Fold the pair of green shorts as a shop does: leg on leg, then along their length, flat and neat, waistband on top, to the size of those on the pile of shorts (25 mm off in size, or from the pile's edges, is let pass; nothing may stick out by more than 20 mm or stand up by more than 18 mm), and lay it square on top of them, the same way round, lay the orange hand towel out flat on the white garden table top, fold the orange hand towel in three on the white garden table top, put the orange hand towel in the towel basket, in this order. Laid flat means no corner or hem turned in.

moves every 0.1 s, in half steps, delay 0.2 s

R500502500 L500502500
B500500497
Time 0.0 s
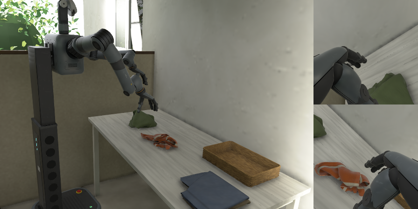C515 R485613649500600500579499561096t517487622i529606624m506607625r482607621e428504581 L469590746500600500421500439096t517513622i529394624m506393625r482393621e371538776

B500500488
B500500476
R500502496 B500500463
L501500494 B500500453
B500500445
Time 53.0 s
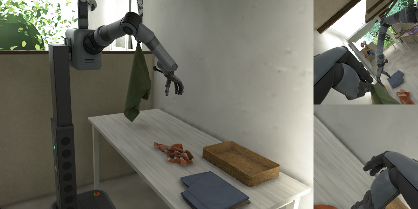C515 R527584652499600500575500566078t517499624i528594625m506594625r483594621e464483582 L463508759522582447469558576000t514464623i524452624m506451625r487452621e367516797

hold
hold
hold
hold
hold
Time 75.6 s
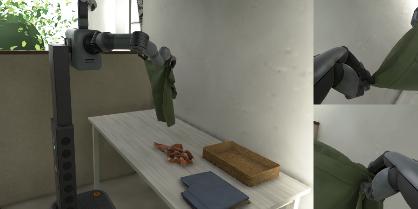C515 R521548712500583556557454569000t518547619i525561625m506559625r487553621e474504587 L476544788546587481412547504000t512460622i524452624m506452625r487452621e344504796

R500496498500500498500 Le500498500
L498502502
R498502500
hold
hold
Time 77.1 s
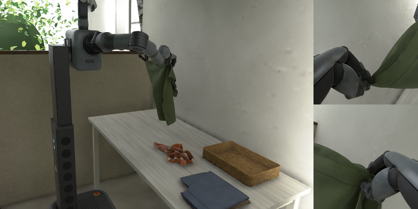C515 R521546712502583556556453568000t518547619i525561625m506559625r487553621e473504587 L478546788546587483412547500000t511460622i524452624m506452625r487452621e345504796

hold
hold
hold
hold
hold
hold
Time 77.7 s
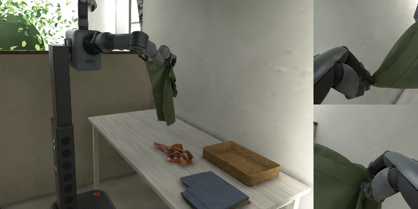C515 R521546712502583556556453568000t518547619i525561625m506559625r487553621e473504587 L478546788546587483412547500000t511460622i524452624m506452625r487452621e345504796

hold
hold
hold
hold
hold
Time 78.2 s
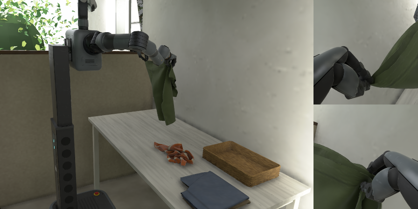C515 R521546712502583556556453568000t518547619i525561625m506559625r487553621e473504587 L478546788546587483412547500000t511460622i524452624m506452625r487452621e345504796

hold
hold
hold
hold
hold
hold
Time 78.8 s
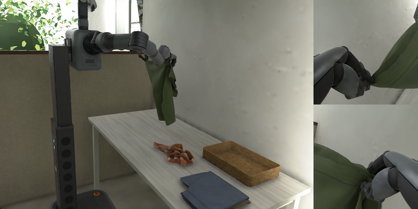C515 R521546712502583556556453568000t518547619i525561625m506559625r487553621e473504587 L478546788546587483412547500000t511460622i524452624m506452625r487452621e345504796

hold
hold
hold
hold
hold
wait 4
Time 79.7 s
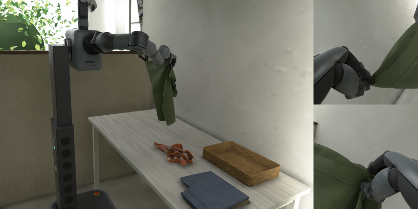C515 R521546712502583556556453568000t518547619i525561625m506559625r487553621e473504587 L478546788546587483412547500000t511460622i524452624m506452625r487452621e345504796

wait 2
L498500500
R498508500500498504500 L494494501500504500500
R496518500501496506500 L490488501500508498500
R494522503501496508500 L488482503502510498500
R492526503499496510500 L486480501502512498500
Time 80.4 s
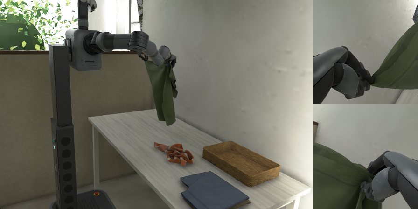C515 R521547712500583556557454568000t518547619i525561625m506559625r487553621e473504587 L477545788546587482412547502000t511460622i524452624m506452625r487452621e345503796

R492526505499494510500 L486476497500514498500e496490498
R491530507499494512500 L485476495500514498500e494494499
R489532509501494514500 L485474495502516498500e494500499
R489534509501494512500 L484474496502518498500
R487534509499492514500 L485472495500518498500
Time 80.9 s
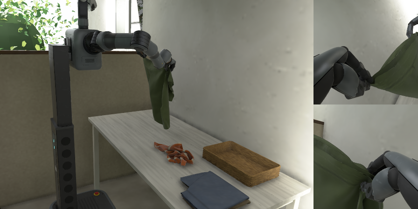C515 R518555714489583555557460572000t518547619i525561625m506559625r487553621e476504590 L473539787546586477414549513000t511460622i524452624m506452625r487452621e343500796

R485534511499492514500 L485470493500518496500
R483536516499492514500 L485470491500518496500
R483540516500492516500 L485470489500520498500
R482536518500492516500 L487470489502520496500
R480538520500492516500 L487472487502520496500
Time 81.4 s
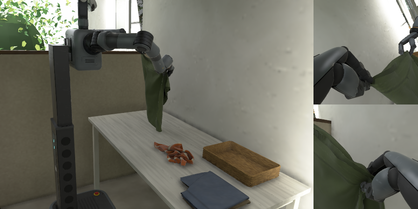C515 R514564717474580553557468576000t518546619i525561625m506559625r487553621e479504596 L469530785544585470419552528000t511460622i524452624m506452625r487452621e342501795

R480538522500492516500 L489472485500520498500
R478538524500492516500 L489470485500520498500
R478536524500492516500 L490470483502520496500
R476534526500492516500 L490474481502522496500
R475534529500490516500 L492474479500522496500e523518506
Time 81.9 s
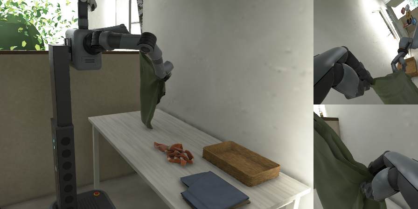C515 R508575724457575550555477581000t518546619i525561625m506559625r487553621e484506606 L466522781540584463428554543000t511460622i524452624m506451625r487452621e344503796

R475534529500490516500 L492476479500520498500e523522506
R475532530500492516500 L494478476502520498500e524526504
R473530531499492514500 L494480476502520496500e526528502
R473528531499492514500 L496480476500520496500
R473524531499492514500 L496482476500518498500
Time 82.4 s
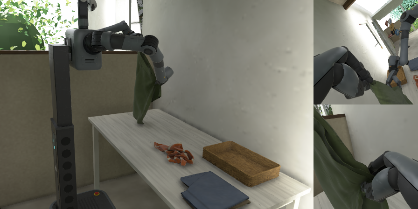C515 R500584732442568545550486585000t518546619i525561625m506559625r487553621e487510618 L464515775535583457439555557000t511460622i524452624m506451625r487452621e350508797

R473526531499492514500 L498484476502518498500
R473524531501494514500i498477490 L498486474502518496500
R475522529499494514500 L498488476500518496500
R475518529499494512500 L498490476500516498500
R475514529499494512500t504525486 L500490476500516498500
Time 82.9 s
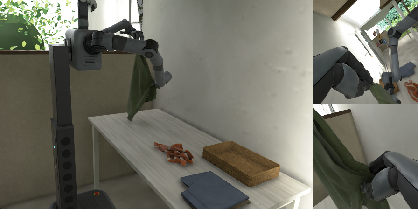C515 R492590740430559540545493589000t518546620i525561625m506559625r487553621e488515630 L463511768529582452452557567000t511460622i524453624m506451625r487452621e357512798

R476514526499494512500 L498492478500516498500
R478512524499494510500 L498494480500514498500
R480512522501496508500 L500496482500512498500
R482510520501496508500 L500498484502510498500
R484508518499496508500 L500496484502510498500
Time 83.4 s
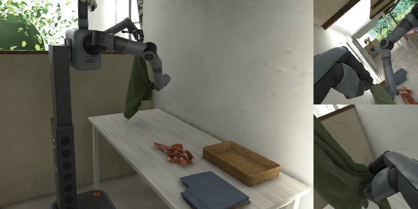C515 R486593748421551535540498592000t518546620i525561625m506559625r487553621e486520641 L463508762524582448464557573000t511459622i523453624m506451625r487452621e364514798

R491504509 L499498490
R496502502
hold
hold
hold
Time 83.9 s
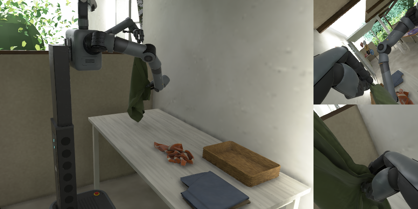C515 R483594751418547534538500592000t518546620i525561625m506559625r487553621e485523646 L463508760522582447468557576000t511459622i523453624m506451625r487452621e367515798

hold
hold
hold
Rt502515492i499485494m500493496r500505501
Rt500490502i500504499m500510499r498519502
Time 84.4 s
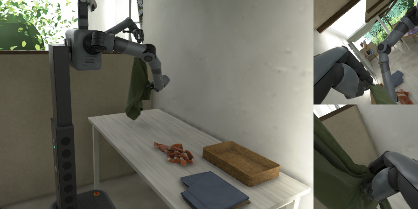C515 R483594751418547534538500592000t518546620i525561625m506559625r487553621e485523645 L463508760522582447468557576000t511459622i523453624m506451625r487452621e367515798

Rt499467504i502521500m500521500r497529500
Rt499461504i502524500r498523499
Rt499468502i502521500m500518500
Rt500486500i501508500r499507499
Rt500497500
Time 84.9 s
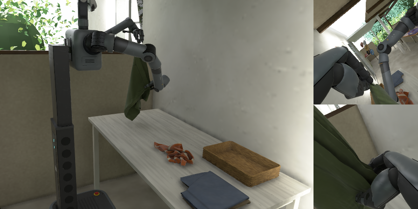C515 R483594751418547534538500592047t517516624i527581625m506578625r484580622e485523645 L463508760522582447468557576000t511459622i523453624m506451625r487452621e367515798

Rm500501500
hold
hold
hold
hold
